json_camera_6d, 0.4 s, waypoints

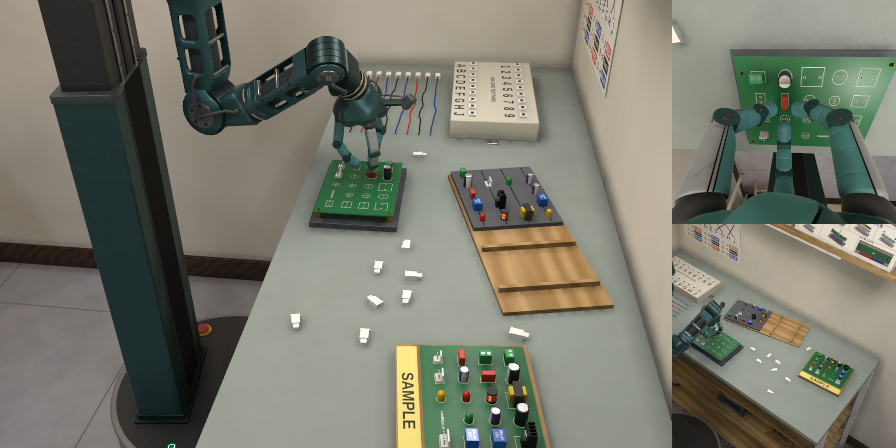R 58 -122 1366, 13 82 56, -63 51 -59, 20, tips 0 -18 152, 16 9 152, -16 9 152. Base. Camera 715, -4 -84 -55
{"arm": {"position": [0.058, -0.122, 1.366], "rotation": [0.768, 0.280, -0.576, -0.628, 0.506, -0.591], "gripper": 0.020, "thumb": [0.000, -0.018, 0.152], "index": [0.016, 0.009, 0.152], "middle": [-0.016, 0.009, 0.152]}, "base": [0.000, 0.000, 0.000]}

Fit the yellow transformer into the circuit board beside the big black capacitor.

{"arm": {"position": [0.110, -0.130, 1.329], "rotation": [0.735, 0.316, -0.600, -0.670, 0.478, -0.569], "gripper": 0.030, "thumb": [0.000, -0.023, 0.152], "index": [0.020, 0.011, 0.152], "middle": [-0.020, 0.012, 0.153]}, "base": [0.000, 0.000, 0.000]}
